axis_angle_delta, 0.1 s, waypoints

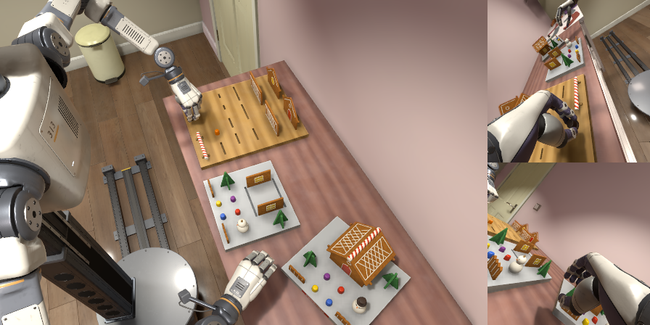R 490 -227 111, 46 49 -74, 52 53 67, 30, tips 15 24 124, 21 69 126, 4 69 125, -12 70 122, -27 72 109. L 355 375 80, 0 0 -100, -53 85 0, 10, tips 15 -32 125, 25 -55 127, 6 -58 125, -10 -42 59, -21 -41 54. Base. Camera 463 -589 1070, 4 59 -81, 98 -16 -7

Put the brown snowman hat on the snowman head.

right position: -0.1 0.0 -0.1; gripper: 3.0; thumb: 0.0 0.0 0.0; index: 0.0 -0.1 0.0; ring: 0.0 0.1 0.0; little: 0.0 0.0 0.0
left position: 0.5 -3.1 3.0; gripper: 0.0; thumb: 0.2 -0.9 -0.2; index: -0.2 0.7 -0.3; middle: 0.0 0.2 0.0; ring: 0.0 0.0 0.0; little: 0.0 0.0 -0.1
base: 0.0 0.0 0.0
